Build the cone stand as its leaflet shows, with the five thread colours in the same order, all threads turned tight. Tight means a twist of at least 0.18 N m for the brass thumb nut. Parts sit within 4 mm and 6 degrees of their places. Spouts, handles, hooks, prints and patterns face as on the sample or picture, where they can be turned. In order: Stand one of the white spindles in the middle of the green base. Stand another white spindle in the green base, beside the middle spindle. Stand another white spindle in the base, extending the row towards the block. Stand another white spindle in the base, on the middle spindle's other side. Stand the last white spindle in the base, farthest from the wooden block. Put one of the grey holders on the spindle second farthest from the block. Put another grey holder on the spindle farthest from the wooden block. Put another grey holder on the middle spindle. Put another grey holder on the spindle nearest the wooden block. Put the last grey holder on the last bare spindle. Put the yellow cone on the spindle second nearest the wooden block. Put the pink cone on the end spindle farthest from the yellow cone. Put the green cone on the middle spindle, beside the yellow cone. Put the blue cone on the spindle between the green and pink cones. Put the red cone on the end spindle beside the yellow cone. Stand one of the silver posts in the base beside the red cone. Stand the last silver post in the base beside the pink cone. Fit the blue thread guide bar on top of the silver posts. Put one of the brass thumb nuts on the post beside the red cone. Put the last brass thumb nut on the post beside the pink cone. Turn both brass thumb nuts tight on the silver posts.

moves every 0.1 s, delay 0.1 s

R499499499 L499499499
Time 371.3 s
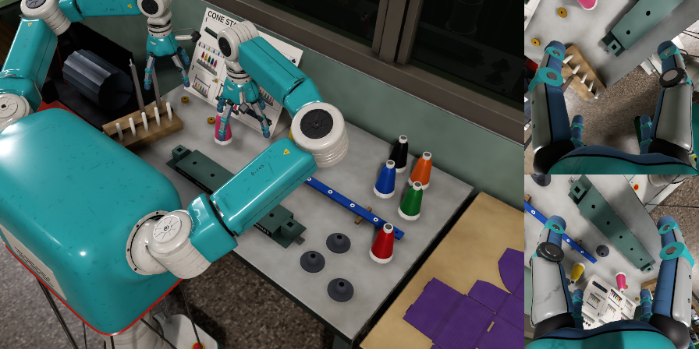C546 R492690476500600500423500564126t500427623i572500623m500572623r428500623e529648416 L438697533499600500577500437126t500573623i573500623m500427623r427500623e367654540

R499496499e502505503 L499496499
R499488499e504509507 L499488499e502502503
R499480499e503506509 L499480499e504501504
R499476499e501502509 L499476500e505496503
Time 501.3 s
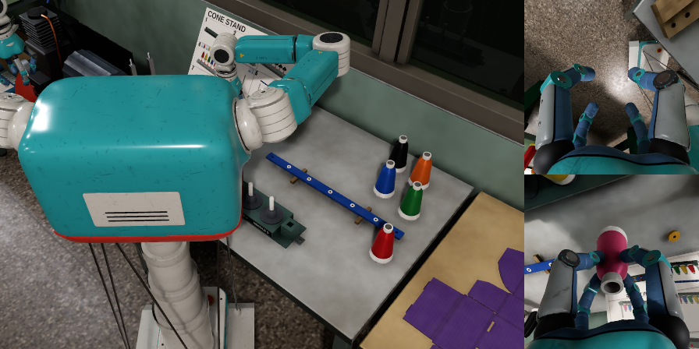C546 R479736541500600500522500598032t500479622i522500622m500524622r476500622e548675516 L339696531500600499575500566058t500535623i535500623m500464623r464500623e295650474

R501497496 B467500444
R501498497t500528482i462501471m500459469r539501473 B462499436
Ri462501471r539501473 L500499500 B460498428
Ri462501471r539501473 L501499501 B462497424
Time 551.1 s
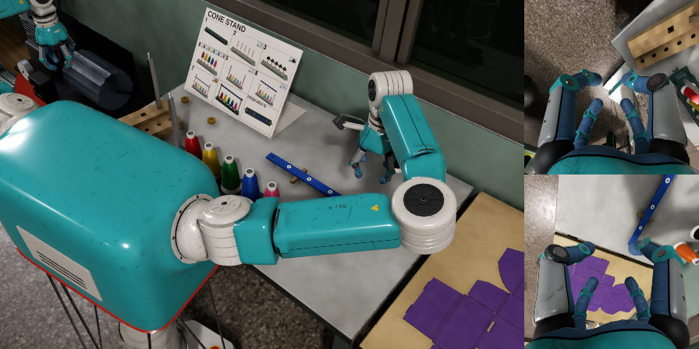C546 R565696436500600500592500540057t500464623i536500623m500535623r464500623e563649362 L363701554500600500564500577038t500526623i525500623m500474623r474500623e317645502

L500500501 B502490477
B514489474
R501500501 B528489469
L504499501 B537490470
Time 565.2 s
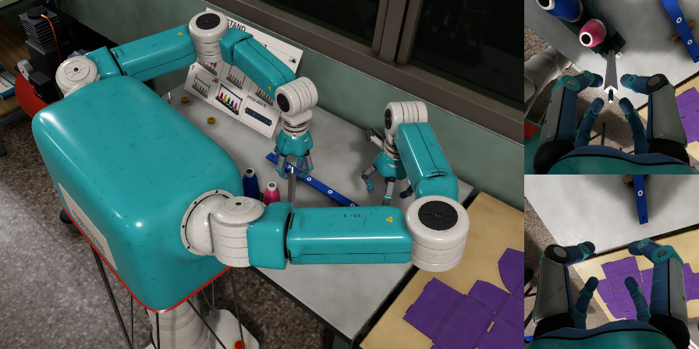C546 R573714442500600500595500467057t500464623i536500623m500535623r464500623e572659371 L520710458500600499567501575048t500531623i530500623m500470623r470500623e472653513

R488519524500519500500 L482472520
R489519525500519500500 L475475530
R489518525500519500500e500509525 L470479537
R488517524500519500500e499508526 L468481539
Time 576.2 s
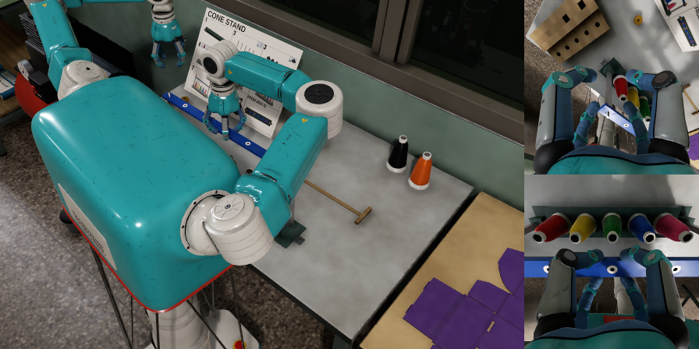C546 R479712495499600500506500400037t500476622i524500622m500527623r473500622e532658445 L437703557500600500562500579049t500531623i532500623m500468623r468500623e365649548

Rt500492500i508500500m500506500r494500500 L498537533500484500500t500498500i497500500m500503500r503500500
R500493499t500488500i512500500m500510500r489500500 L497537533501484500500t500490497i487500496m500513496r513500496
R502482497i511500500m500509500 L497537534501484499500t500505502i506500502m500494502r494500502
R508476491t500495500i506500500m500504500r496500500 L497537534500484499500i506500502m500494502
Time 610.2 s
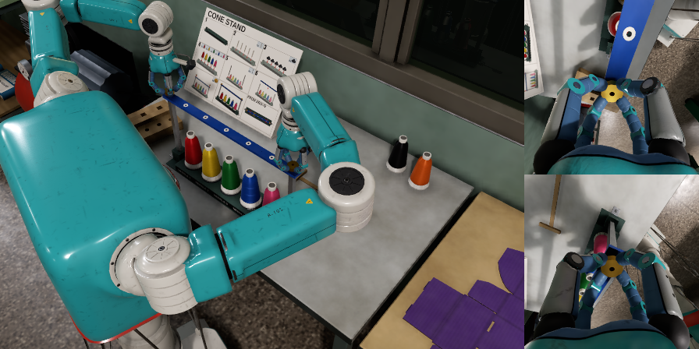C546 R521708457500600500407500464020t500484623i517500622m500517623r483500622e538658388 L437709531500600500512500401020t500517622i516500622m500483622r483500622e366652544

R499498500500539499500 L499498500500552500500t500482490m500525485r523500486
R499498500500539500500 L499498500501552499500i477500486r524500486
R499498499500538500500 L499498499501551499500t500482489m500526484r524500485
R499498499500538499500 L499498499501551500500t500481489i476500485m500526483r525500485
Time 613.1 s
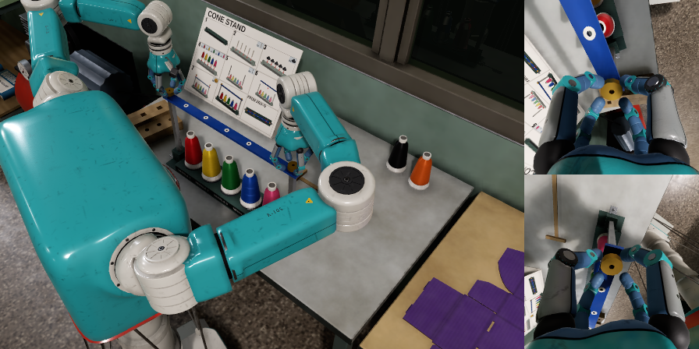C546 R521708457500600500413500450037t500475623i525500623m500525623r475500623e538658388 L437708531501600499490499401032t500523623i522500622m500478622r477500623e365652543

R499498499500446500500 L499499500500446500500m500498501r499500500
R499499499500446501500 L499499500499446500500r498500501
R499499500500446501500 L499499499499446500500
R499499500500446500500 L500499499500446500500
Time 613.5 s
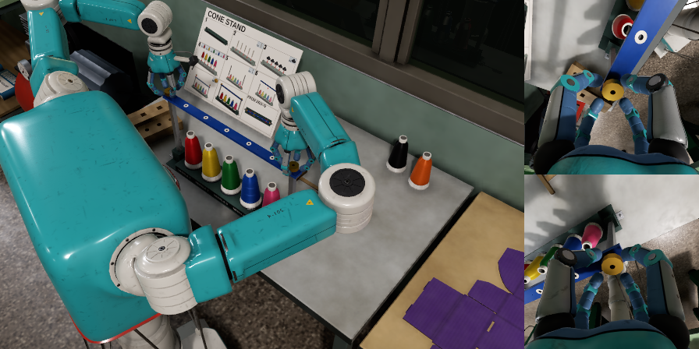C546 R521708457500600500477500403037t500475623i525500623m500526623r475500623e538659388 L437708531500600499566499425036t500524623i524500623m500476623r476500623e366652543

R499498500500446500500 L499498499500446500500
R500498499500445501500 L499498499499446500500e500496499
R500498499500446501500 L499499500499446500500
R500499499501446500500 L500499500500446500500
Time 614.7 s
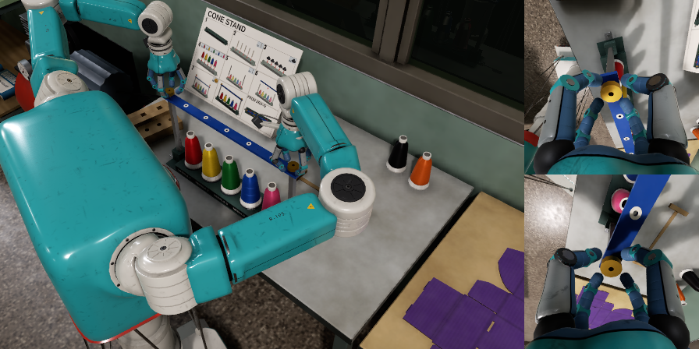C546 R521708457500600500579500561037t500475623i525500623m500526623r475500623e539662388 L437708531500600499498501600036t500525623i524500623m500476623r475500623e366651543

R499499500500446500500 L500498499500446500500e501495499
R499499500500449501500 L500499500500450500500
R500498499500469501500 L499499500500468500500
R500498499500489500500
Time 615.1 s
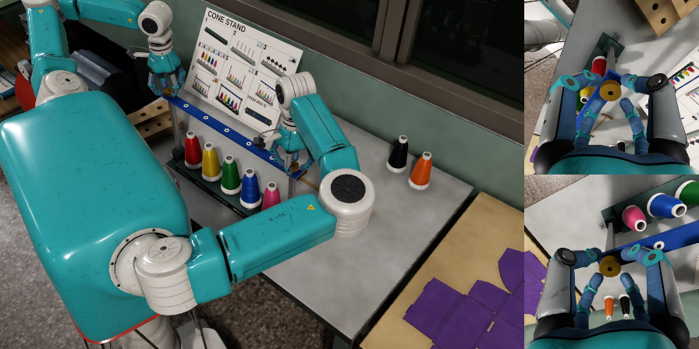C546 R521708457500600500516500599037t500475623i525500623m500526623r475500623e539662388 L437708531500600500430501571036t500525623i524500623m500476623r475500623e366649543

hold
R499499500
Rt500504500i495500500m500495500r505500500 Lt500497500i497500500m500504500r505500499
R499499500500501500500i494500500m500494500 L500498500500501500500t500491500i496500500
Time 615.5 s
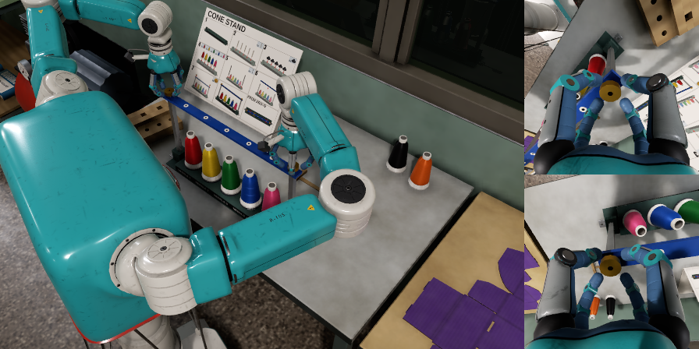C546 R521708457500600500512500599036t500476623i524500623m500525624r476500623e539662388 L437708531500600500427500568035t500524623i524500623m500476623r476500623e366649543

R500499500500506500500t500505501i494500500m500494500r506500500 L500498500500506500500t500496501m500505500r505500500
R500499500500525500500t500504501i494500500m500494500r506500500 L500499500500524500500t500496500i496500500m500505500r505500500
R499499500500544499500t500505500m500495500r505500500 L500499500500543500500t500497500i496500500m500505500r504500500
R499499499500552499500t500505498i492500497m500493497r507500497 L499499500501552500500i496500500r504500500
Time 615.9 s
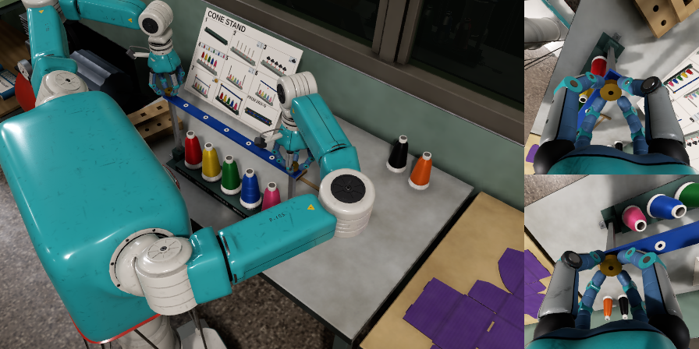C546 R521708458500600500547500589024t500481624i518500624m500518624r481500624e539662388 L437708531500600499455501589024t500518623i520500623m500481623r481500623e366650543

R499499499500553499500t500512493i481500489m500482489r519500489 L499499499501554500500t500496498i495500498m500506497r505500498
R499499499500554500500t500517490i475500484m500475484r525500484 L499499499500555500500t500488494i483500492m500519490r517500491
R499498500500555500500t500514492i478500486m500479487r522500487 L499499500500554500500t500482489i474500484m500528482r527500483
R499498500500555499500t500516490i475500484m500476485r525500484 L499499500501554499500
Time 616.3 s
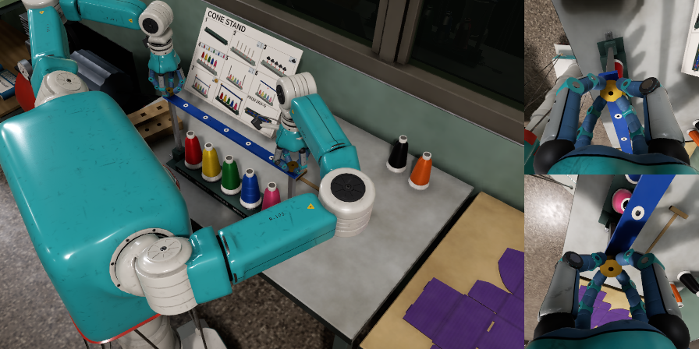C546 R521708457500600500596500527020t500483622i516500623m500516622r483500623e539662388 L437709531500600499534501594020t500516622i517500622m500482623r484500622e366651543

R499498500500554499500t500518489i473500482m500474483r527500482 L499498499501554499500
R499498499501554499500i472500481m500473482r528500481 L499498499501554500500t500482490i475500484m500527483
R499498499501554499500t500519488i471500479m500471480r529500479 L499498500500554500500t500481489i474500483m500528482r527500483
R499498499500554500500 L499498500500554500500
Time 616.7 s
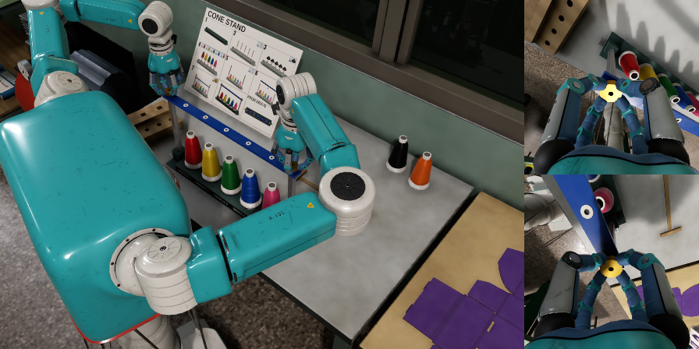C546 R521708458500600500586500449020t500483622i516500622m500516622r483500622e539661388 L437709531500600499592500540020t500516622i517500622m500483622r484500622e366651543

R499498500500555500500r529500480 L499498500501554500500e500498500
R499497500500555499500 L499498499501555500500
R499497499500554499500 L499498499501555500500
R499498499500554500500 L499498499501554500500
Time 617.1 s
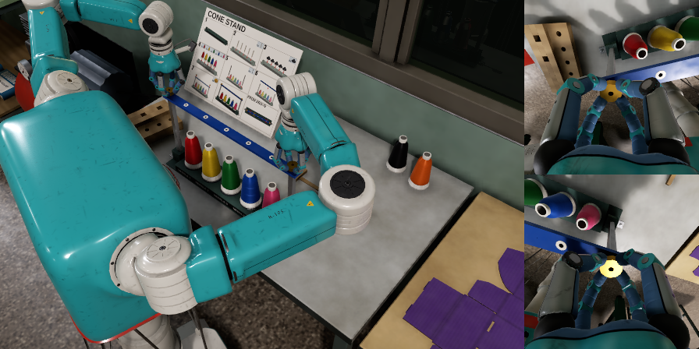C546 R521708457500600500521500402020t500483622i516500622m500516622r483500622e539660388 L437709531500600500591500460020t500516622i517500622m500483622r484500622e366651544

R499498500500554500500 L499498499500554500500
R499497500500554499500 L499498500500554500500
R499498499500554499500 L499498500501554499500
R499498499500554499500 L499498499501554499500
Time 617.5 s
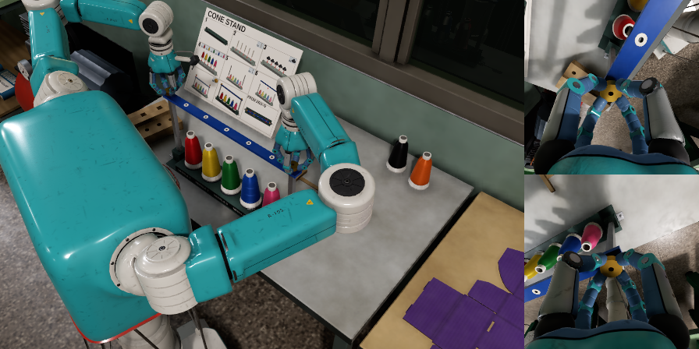C546 R521708458500600500443500418020t500483622i516500622m500516622r483500622e538658388 L437709531500600499534499406020t500516622i517500622m500483622r484500622e366652544

R499498499500554500500 L499498499501554500500
R499498500500555500500 L500498500501555500500e501499500
R499498500500555499500 L500498500501555500500
R499498500500554499500 L499498499500554500500
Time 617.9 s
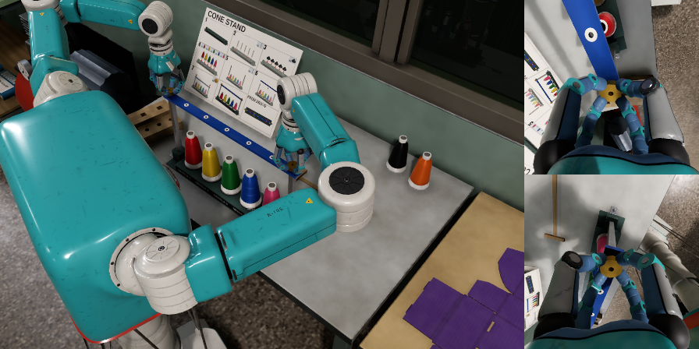C546 R521708458500600500401500486020t500483622i516500622m500516622r483500622e538657388 L437709531500600500454500411020t500516622i517500622m500483622r484500622e366652544

R499498499500554499500 L499498499500554500500
R499498499500555500500 L499498499501554500500
R499498499500551500500 L499498500501551500500
R500498499500532500500 L500498500500532500500
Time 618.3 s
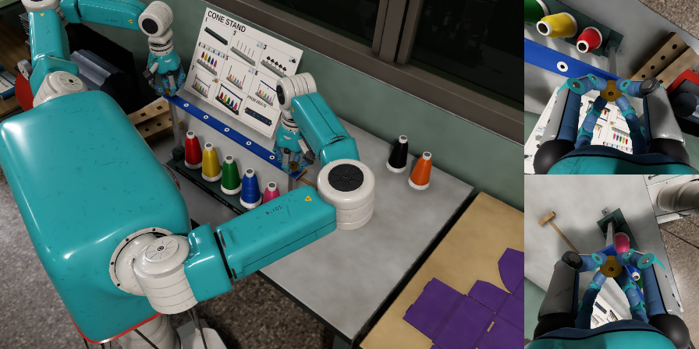C546 R521708458500600500420500561020t500483622i516500622m500516622r483500622e538656388 L437709531500600499404500471020t500516622i517500622m500483622r484500622e366653544

L499498499500511500500
L499498499
hold
Rt500515492i476500485m500477486r523500486 Lt500486492i480499488m500522487r520499488
R499498500500499499500t500505498i491500496m500491496r509500496 L499498500500499499500t500495498i493500497m500508497r507500497
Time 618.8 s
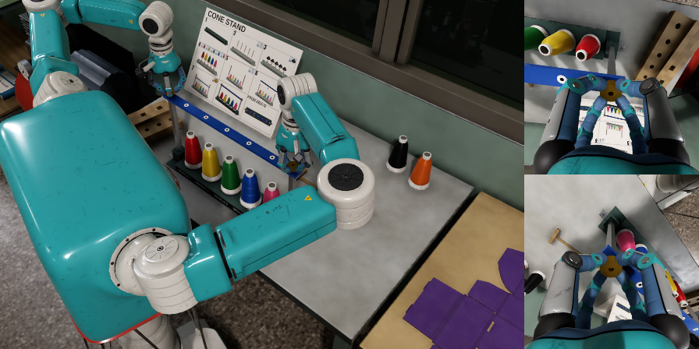C546 R521708458499600500427500568020t500483622i516500622m500516622r483500622e538656387 L437709531500600499402500480020t500516622i517500622m500483623r484500622e366653544

R499498500500494499500t500499500i501500500m500501500r499500500 L499498500500494499500t500501500i501500500m500499500r499500500
R499498499500476500500t500498500i502500500m500502500r498500500 L499499499500476500500t500502500i502500500m500498500r498500500
R499498499500457501500t500497500i503500500m500503500r497500500 L500499499500457500500t500503500i503500500m500497500r497500500
R499499499500448501500t500497500i503500500m500504500r497500500 L500499499500448500500t500504500i503500500m500497500r497500500e502495499
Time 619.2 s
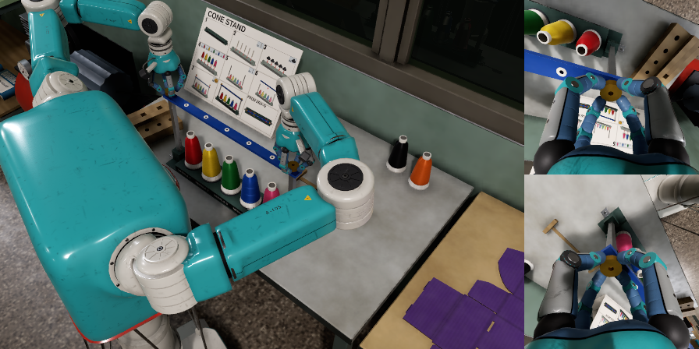C546 R521708457500600500408500539026t500480623i519500623m500519623r480500623e538656387 L437709531500600500415500448026t500519623i520500623m500480623r481500623e366653544

R499499500500446500500t500497500i503500500r497500500 L499499499499446500500t500506500i505500500m500495500r494500500
R499498500500445500500 L499498500499445500500t500505500i505500500
R499498500500445500500i503500500m500503500r498500500 L499499500499445500500i503500500
R499499500500446501500t500499500i503500500r498500500 L499499499500446500500
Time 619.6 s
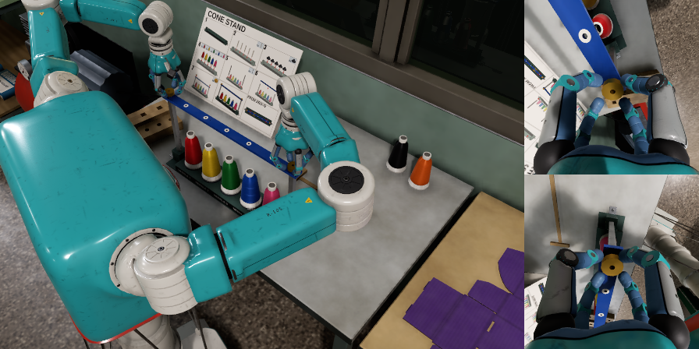C546 R521708458500600500409500459032t500477623i522500623m500522623r477500623e538658388 L437709531500600499480499402036t500525623i525500623m500475623r476500623e366652544

R499499499500446501500t500499500 L499499499500446500500
R499499499500446500500i502500500 L499498500500446500500
R499499499500446500500t500499500m500501500 L499498500499446500500
R499499500500446500500r499500500 L500499499499446500500
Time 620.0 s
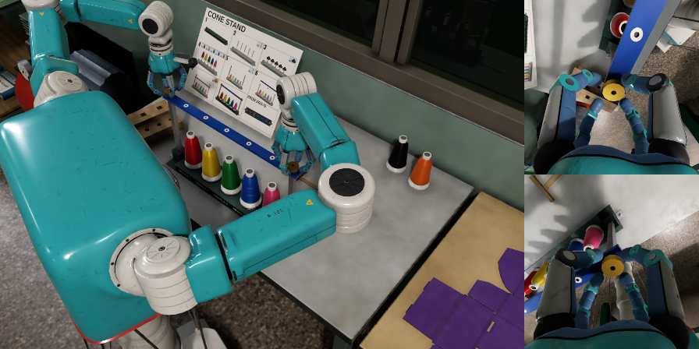C546 R521708457500600500467500406035t500476623i525500623m500524623r476500623e538659388 L437709531500600499557499418037t500525623i525500623m500475623r475500623e366652544

R500498500500446501500 L500499499500445500500
R500498499500446501500 L499499500500446500500
R499499499500446500500 L499499500500446500500
R499499499501446500500 L499499499500446500500
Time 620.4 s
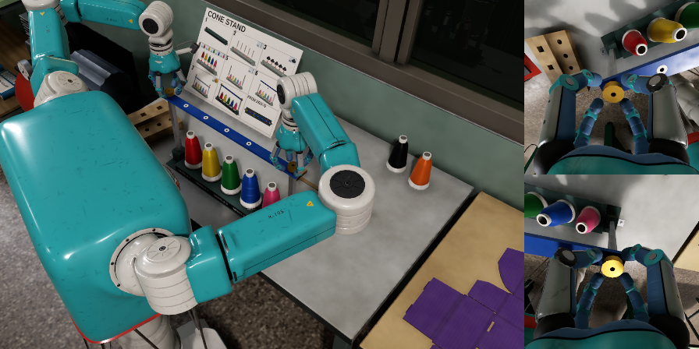C546 R521708457500600500546500411036t500476623i525500623m500525623r475500623e539660388 L437709531500600499599500486037t500525623i525500623m500475623r475500623e366652544

R499498500500445501500 L499498499500446499500
R500498500500446501500 L499498499499446499500e498495498
R499499500500446500500 L499499500499446500500
R499499499500446500500 L500499500499446500500
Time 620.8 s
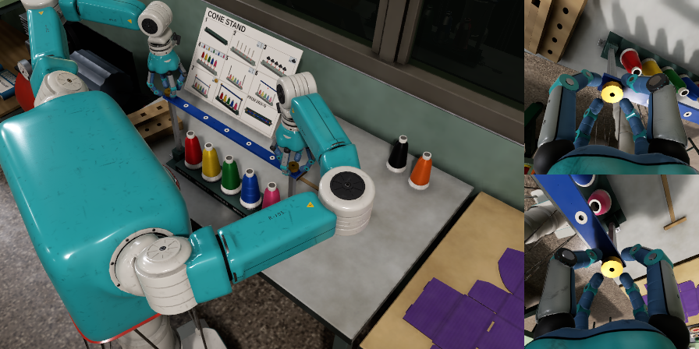C546 R521708458500600500596500473036t500476623i525500623m500525623r475500623e539661388 L437709531500600499578500563037t500525623i525500623m500475623r475500623e366651543

R499499499500446501500 L500499499500445500500
R500499499500446501500 L499498499500446500500
R500498499500446500500 L499498499499446500500
R499498500500446500500 L499499500499446500500
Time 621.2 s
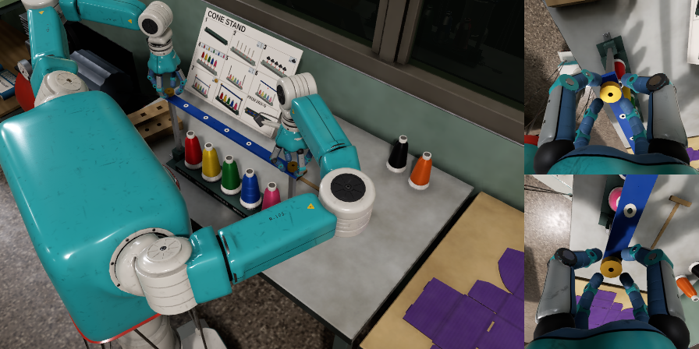C546 R521708457500600500586500551036t500476623i525500623m500525623r475500623e539662388 L437709531500600499508501600037t500525623i525500623m500475623r475500623e366651543

R499499500500445500500 L499499500500446500500
R499499500500446501500 L500499500500446500500
R499498499500450501500 L500498499499449500500
R499499500500468500500 L499498499499468500500
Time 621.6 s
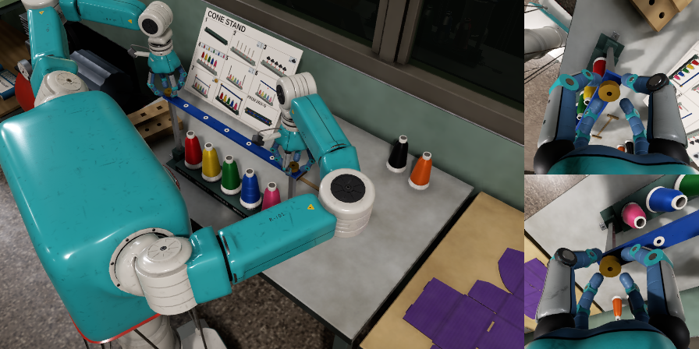C546 R521708457500600500523500597036t500476623i525500623m500525623r475500623e539662388 L437709531500600499434501575037t500525623i525500623m500475623r475500623e366651543

R500499500 L499499500
hold
L500499499500500500500
hold
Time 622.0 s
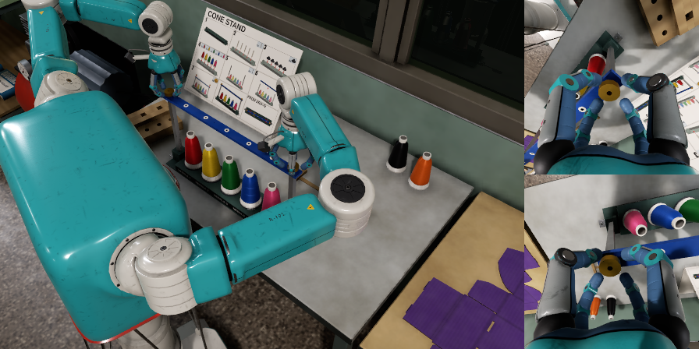C546 R521708458500600500513500599036t500476623i525500623m500525623r475500623e539662388 L437709531500600499427501568037t500525623i525500623m500475623r475500623e366651543

hold
R499498499500501500500t500503500i496500500m500497500r503500500 L499498500500501500500t500497500i497500500m500504500r503500500
R499497499500506500500t500509500i495500500m500496500r509500500 L498499500500506500500t500491500i491500500m500505500r509500500
R499498499500524500500t500504500r504500500 L498499500501524500500t500496500m500505500r504500500e498497499
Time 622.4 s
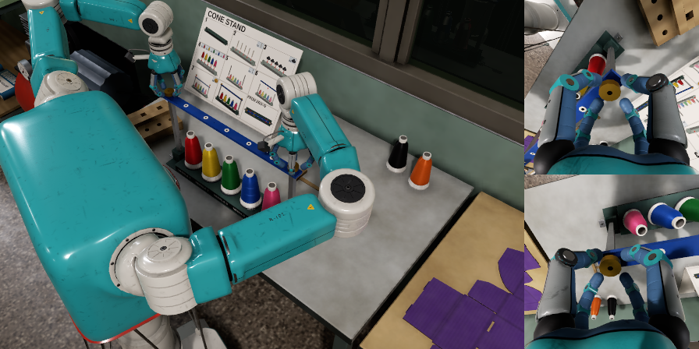C546 R521708457500600500517500599031t500479623i522500623m500523623r478500623e539662388 L437709531500600499429501571031t500522623i523500623m500477623r478500623e366651543

R499499500500543500500t500504500i495500500m500496500r505500500 L499499500501544500500t500496500i496500500m500505500r504500500
R499499500500552499500t500497500i495500500m500496500r504500500 L500498500500553500500t500497500i501500500m500505500r499500500
R499498500500554499500m500496500r504500500 L499499500500554500500t500496499i494500498m500506498r506500498
R499498500500554499500t500500501i499500499m500499500r501500499 L499499499501554500500t500488494i481500490m500518490r519500491
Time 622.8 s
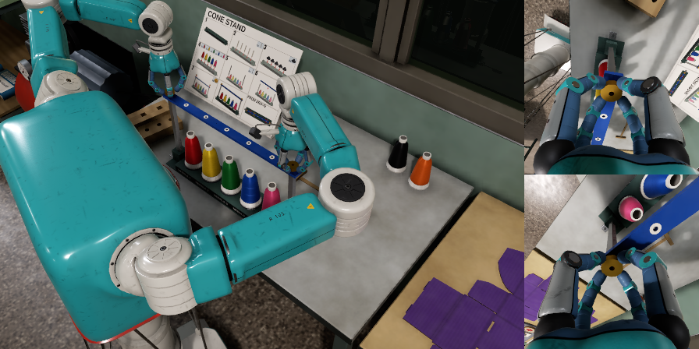C546 R521708458500600500578500563026t500479623i519500624m500519623r481500624e538662388 L437709531500600499494501600024t500518623i519500623m500481624r481500623e366651543

R499499499500554500500t500510496i487500493m500488494r513500493 L499499499501554500500t500481488i471500482m500528481r529500482
R499499499501554500500t500519491i475500485m500477486r525500485 L499499500500554500500t500479487i470500480m500530479r530500480
R499498499500555499500 L499498500500554500500m500529480
R499498499500555499500t500515492i478500487m500480489r523500487 L499498499501554499500t500481488e500498499
